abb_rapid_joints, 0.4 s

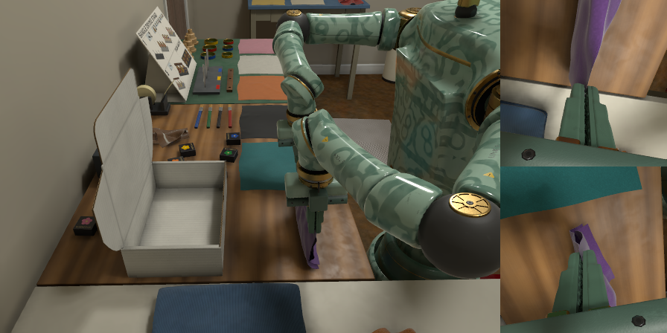R joints 101 12 -99 106 121 -97 34, 393 6 108, -6 0 -100, -100 1 6, 2. L joints 96 55 -93 126 120 -105 14, 392 218 109, -7 0 -100, -100 2 7, 2. Torso joints 264. Base. Camera 527 785 648, -1 -82 -57, -100 1 0
T_ROB_R: MoveAbsJ [101.3,12.3,-99.1,106.4,121.3,-97.3,34.1], vmax, fine, tool0;
T_ROB_R: g_MoveTo 1.9;
T_ROB_L: MoveAbsJ [95.6,55.0,-93.4,126.3,120.0,-105.2,13.8], vmax, fine, tool0;
T_ROB_L: g_MoveTo 1.8;
Set_torso [264.3];
Set_base [0.0,0.0,0.0];

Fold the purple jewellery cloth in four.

T_ROB_R: MoveAbsJ [96.9,11.5,-98.9,96.8,122.6,-98.0,25.5], vmax, fine, tool0;
T_ROB_R: g_MoveTo 0.0;
T_ROB_L: MoveAbsJ [92.4,50.8,-93.7,115.6,121.5,-105.0,7.1], vmax, fine, tool0;
T_ROB_L: g_MoveTo 0.0;
